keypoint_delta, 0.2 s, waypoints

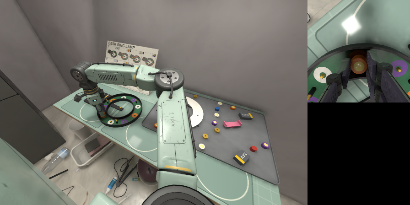R -291 483 442, 0 100 0, -42 0 91, 24. Base. Head 28 43. Camera 520, 0 68 73, 100 0 0

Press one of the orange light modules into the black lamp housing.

R499511500497500509505500492 B500500500
